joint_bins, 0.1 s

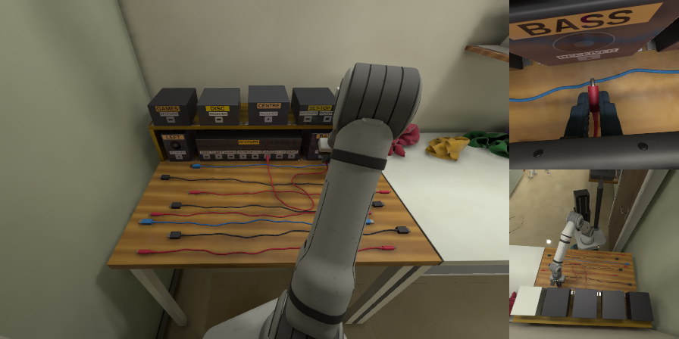R joints 43 26 102 14 32 -31, 520 -393 830, 34 -15 -93, -39 -92 0, 11. Torso joints 319. Base. Head -21 41. Camera 3 119 1359, 70 -27 -66, -36 -93 0

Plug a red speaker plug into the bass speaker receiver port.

128 129 127 129 129 126 0 128 128 128 128 128 128
